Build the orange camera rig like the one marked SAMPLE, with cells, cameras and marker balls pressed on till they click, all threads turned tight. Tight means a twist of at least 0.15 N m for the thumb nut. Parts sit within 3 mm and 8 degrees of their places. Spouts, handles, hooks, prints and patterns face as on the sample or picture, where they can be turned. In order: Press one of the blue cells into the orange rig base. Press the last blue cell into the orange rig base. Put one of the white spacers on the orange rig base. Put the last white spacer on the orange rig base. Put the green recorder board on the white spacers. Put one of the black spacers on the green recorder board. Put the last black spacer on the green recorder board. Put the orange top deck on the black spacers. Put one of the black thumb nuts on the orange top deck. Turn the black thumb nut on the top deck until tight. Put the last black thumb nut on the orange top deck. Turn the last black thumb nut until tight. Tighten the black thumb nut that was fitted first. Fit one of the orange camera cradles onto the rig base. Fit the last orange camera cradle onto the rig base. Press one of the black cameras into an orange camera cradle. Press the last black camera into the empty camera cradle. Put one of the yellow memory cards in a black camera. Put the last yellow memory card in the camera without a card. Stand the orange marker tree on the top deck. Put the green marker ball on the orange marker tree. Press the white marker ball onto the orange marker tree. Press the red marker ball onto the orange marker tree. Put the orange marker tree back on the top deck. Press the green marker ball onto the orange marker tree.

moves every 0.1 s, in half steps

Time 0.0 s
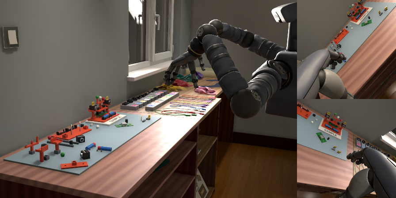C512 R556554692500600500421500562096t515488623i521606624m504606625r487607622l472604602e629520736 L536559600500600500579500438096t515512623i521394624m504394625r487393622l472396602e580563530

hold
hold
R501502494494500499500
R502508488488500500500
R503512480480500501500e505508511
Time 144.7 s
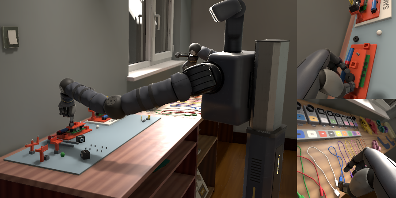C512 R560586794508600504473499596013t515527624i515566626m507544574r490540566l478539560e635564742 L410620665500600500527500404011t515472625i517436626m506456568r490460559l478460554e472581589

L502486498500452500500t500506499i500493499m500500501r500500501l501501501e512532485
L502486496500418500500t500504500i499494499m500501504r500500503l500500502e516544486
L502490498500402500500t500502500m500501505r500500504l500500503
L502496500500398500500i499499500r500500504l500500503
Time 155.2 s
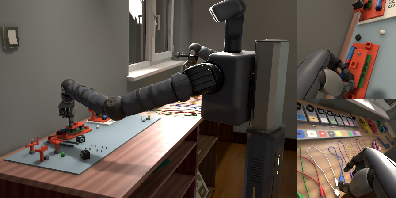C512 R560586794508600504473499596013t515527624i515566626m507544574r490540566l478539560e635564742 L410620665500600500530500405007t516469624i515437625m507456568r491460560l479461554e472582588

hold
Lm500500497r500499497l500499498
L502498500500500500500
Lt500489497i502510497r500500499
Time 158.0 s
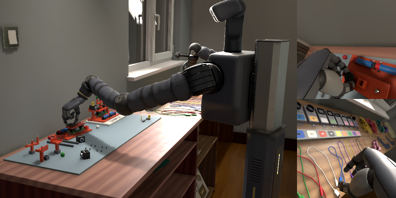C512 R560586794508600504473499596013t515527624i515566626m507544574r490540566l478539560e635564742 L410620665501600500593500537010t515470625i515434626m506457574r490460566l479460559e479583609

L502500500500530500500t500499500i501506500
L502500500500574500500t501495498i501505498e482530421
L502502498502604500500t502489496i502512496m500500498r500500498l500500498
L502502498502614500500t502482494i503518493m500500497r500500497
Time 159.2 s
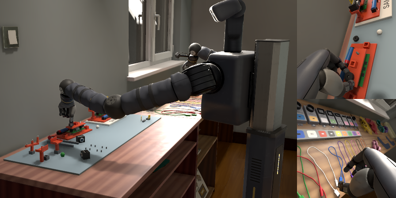C512 R560586794508600504473499596013t515527624i515566626m507544574r490540566l478539560e635564742 L409620665500600500527500404007t516468624i515436625m506456566r490460559l479460553e472581589

Lm500500497l500499498
Lt501486496i503515496
L502498502t500495499i501506499m500499500l500501500
Lt500501500i500499500m500500502r500500501l500500501
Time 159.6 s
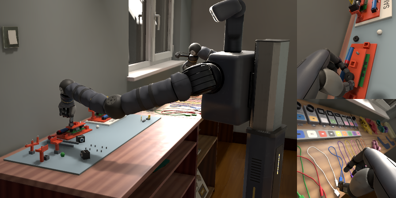C512 R560586794508600504473499596013t515527624i515566626m507544574r490540566l478539560e635564742 L410620665500600500527500404008t515469625i515436626m506456564r490459557l478460552e472581589

L502494502t500502500i499498500l500500501
L502490502500496500500t500503500i500497500
L502486500500466500500t500503500i500496500e506522489
L502486496498430500500t500505500i500497500m500500502r500500502l501501502e514540482
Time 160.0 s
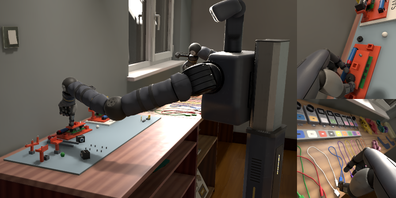C512 R560586794508600504473499596013t515527624i515566626m507544574r490540566l478539560e635564742 L410618666500600500543500410014t515473625i515432625m506456566r490459558l478459553e472583588

L502490496500408500500m500499504r500500504l501502503
L500494498500400500500t500503500i500499500m500500506l501502503
L500498500500394500500m500500505l500502503
L499500504500390500500m500501504r500500502l500500502
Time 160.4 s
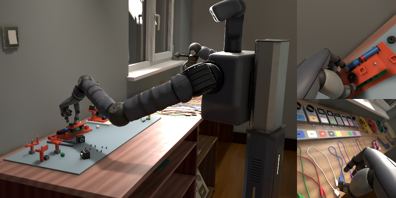C512 R560586794508600504473499596013t515527624i515566626m507544574r490540566l478539560e635564742 L410617665500600500588500453018t515476625i515430626m506457571r490459562l479462556e475588589

L501502504500386500500m500500502l500500502
L500504502498384500500m500500502r500500502
L498508500498402500500r500500502l500500502
L500514500498446500500
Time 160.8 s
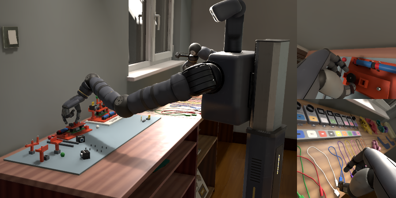C512 R560586794508600504473499596013t515527624i515566626m507544574r490540566l478539560e635564742 L410618666500600501594500535018t515476625i515430626m507457574r491459565l479462559e479585607

L500516500r500500502
L500510498
hold
hold
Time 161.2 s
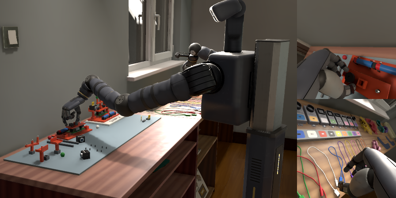C512 R560586794508600504473499596013t515527624i515566626m507544574r490540566l478539560e635564742 L410620665500600500593500537018t515476625i515430626m507457574r491459566l478462559e480584609

hold
Lt500494500i500505500
L500502500
Lt500494500i500506500
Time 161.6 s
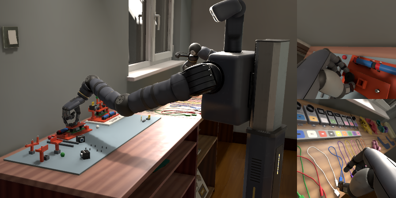C512 R560586794508600504473499596013t515527624i515566626m507544574r490540566l478539560e635564742 L410620666500600500593500537011t515471625i515434626m507457574r491459566l479462559e480584609

L502500502500506502500t500495500i500506500
L502500500500546500500t500495500i501506500
L502500498500588500500t501496498i501506498e479536411
L502500496500610500500t501491497i502513496m500500498r499500497l501499498
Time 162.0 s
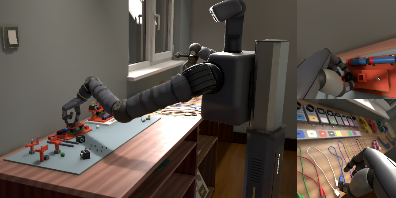C512 R560586794508600504473499596013t515527624i515566626m507544574r490540566l478539560e635564743 L410620665500600499600500495008t516469624i515435626m507457574r491459566l479461559e478588600

L502502496500614500500t501484494i503519493m500500497
L500500498502610498500t500483494i503520493l501499497
L500498498502606498500m500500497r500500497l501500497
L498498498502600500500i503520493m500500497e482470480
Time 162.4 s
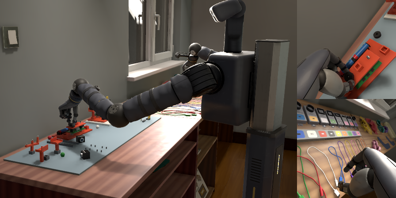C512 R560586794508600504473499596013t515527624i515566626m507544574r490540566l478539560e635565743 L410621665500600499566499425007t516468624i515436625m507457570r490460562l479461556e474589586

L498498500502596500500m500500497r500500497l500500498
L498498500502578500500m500500497r500500497l500500498
L498498502502544498500
Lm500500497r500499497l500499498
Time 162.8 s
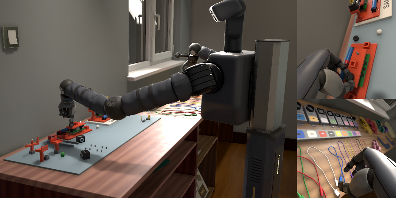C512 R560586794508600504473499596013t515527624i515566626m507544574r490540566l478539560e635564742 L410621665500600500527500404007t516469624i515437625m507457567r490460559l479461554e472582589

hold
L500498500t500482494m500500497r500499498l500499498
Lt500489497i502511497m500500499l500500499
L502498500t500498500i500502500m500500501r500500501l500501501
L502496500t500501500i500499500r500501501
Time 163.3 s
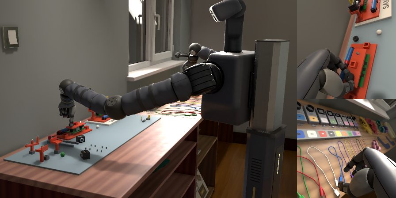C512 R560586794508600504473499596013t515527624i515566626m507544574r490540566l478539560e635564742 L410620665500600500527500404008t516469624i515437625m507456564r490459557l478460552e472582589

L502492500t500502500i500498500
L502488500500486500500t500503499i500497499m500500501
L502486498500452500500t500505500i500495500m500500502r500500501l501500501
L504488499498422500500m500499503r500500503l501501502e509532475
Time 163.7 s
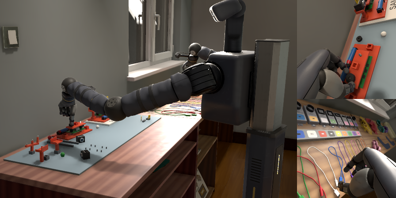C512 R560586794508600504473499596013t515527624i515566626m507544574r490540566l478539560e635564742 L410618665500600500541500409013t516473624i515433625m507457566r490460558l478461553e472584587

L502492498498408500500m499499504r500501504l501501503
L502496502500400500500m499500506l500500504
L501500504500394500500m500500502r500500502
L502502502500388500500m500500502r500500502l500499503
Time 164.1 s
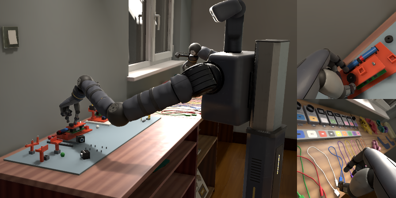C512 R560586794508600504473499596013t515527624i515566626m507544574r490540566l478539560e635565743 L410617665500600500591500459018t515476624i515430626m506456572r490460562l479461557e475588589

L500502502500386500500m500500502r500500502l500500502
L498504502498384500500r500500502
L500510502498414502500r500500502
L502516500498458502500m500500501
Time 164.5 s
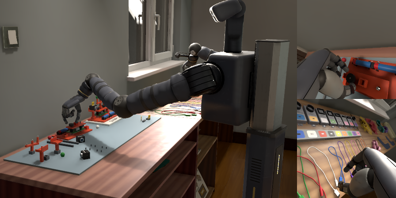C512 R560586794508600504473499596013t515527624i515566626m507544574r490540566l478539560e635565743 L410618666500600501596500528018t515476624i515430626m506457573r490460565l478461559e479584607

L501516496r500499501
L498508498
hold
hold
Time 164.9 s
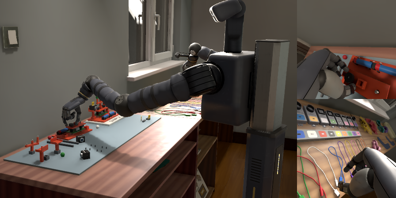C512 R560586794508600504473499596013t515527624i515566626m507544574r490540566l478539560e635565743 L410620665499600500593500538018t515476624i515430626m506457574r490460566l478461559e480584609

L502500500
hold
Lt500495500i500506500
hold
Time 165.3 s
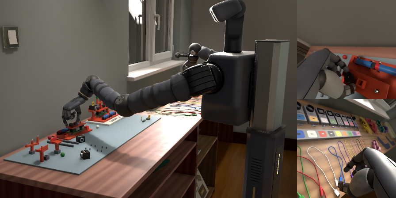C512 R560586794508600504473499596013t515527624i515566626m507544574r490540566l478539560e635565743 L410620665500600500593500537018t515476624i515430626m506457574r490460566l478461559e480584609

Li500507500
Lt499496500i500507500
L500500498500512498500t499496500i500502499
L502500498500552498500i500501499
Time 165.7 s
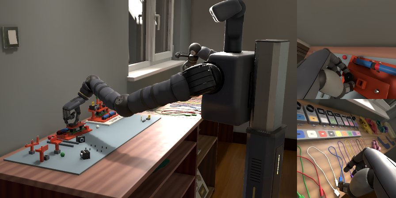C512 R560586794508600504473499596013t515527624i515566626m507544574r490540566l478539560e635565743 L410620665500600500594500534009t515471625i515436626m506457574r490460566l478461559e479585608

L504500499500592500500t500497499i501509498e480532409
L502500496500610500500t501491497i503517496m500500497r500500498l501500498
L501500496500612500500t501485495i504524493r500500497
L500500498500610500500t501483494i504523492m500500497l501499497
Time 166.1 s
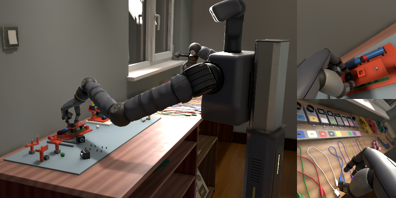C512 R560586794508600504473499596013t515527624i515566626m507544574r490540566l478539560e635564743 L410620665500600499596500473008t516470624i515437626m506456573r490460565l479461558e476589590

L500500498502606500500t500482494i503521492m500500497r500500497
L498500498502600498500m500500497r500500497l501500498e482470482
L496500499502594498500m500500497l500500498
L496498499502574500500m500500497r500500497l500500498
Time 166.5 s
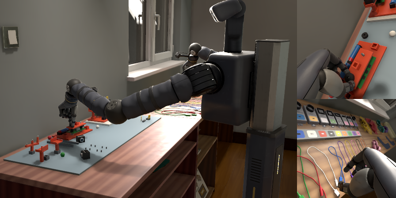C512 R560586794508600504473499596013t515527624i515566626m507544574r490540566l478539560e635565742 L410620665500600499544499410008t516470624i515439626m506456569r491460561l479460555e472584586

L498498502502540500500
Li503519493m500500497r499500497l500499498
hold
Lm500500497r500499498l500499498
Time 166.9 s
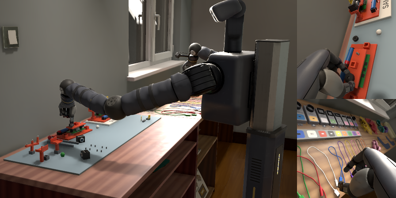C512 R560586794508600504473499596013t515527624i515566626m507544574r490540566l478539560e635565742 L410620665500600500527500404008t516471624i515439626m507456565r490460558l478459552e472582588

hold
Lt500485496i502515495r500499499
Lt500494499i501506499m500500501
L502498498t500501500i500499500r500501501l500500501
L502494498t500502500i500498500r500501501
L502492498500496500500t500503500i500497500
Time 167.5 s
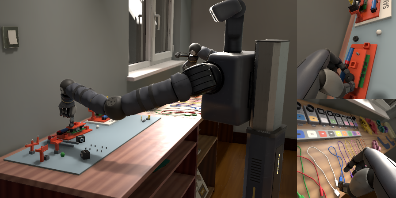C512 R560586794508600504473499596013t515527624i515566626m507544574r490540566l478539560e635565743 L410620665500600500527500404011t516472625i515436626m507456565r490460558l478459552e472582588

L502486498500468500500t500504500i500497500
L502486496498432500500t500505500i500494500m500500502r500500503l501501502
L504490497500410500500t500502500i500495499r500500504l501502503e508528483
L504496501500402500500m500500507r500501504l500501502
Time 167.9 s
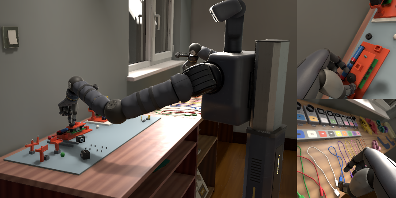C512 R560586794508600504473499596013t515527624i515566626m507544574r490540566l478539560e635564743 L410617664500600499564500423018t516477625i515431626m507456566r490460560l479460554e473586584

L502500502500396500500r500500502l500500502
L501500504500390500500m499500506r500500502l500500502
L501500504500386500500m499500502r500500502
L498504502500386500500m500500502r500500502l500500502
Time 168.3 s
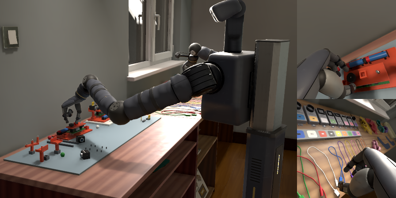C512 R560586794508600504473499596013t515527624i515566626m507544574r490540566l478539560e635564743 L411617665500600500600500491018t516476625i515430625m506456573r490460563l479461557e476588594

L498508502498400500500r500500502l500500502
L500514502498440500500t499500500
L502516500r500500502l500500502
L501512496
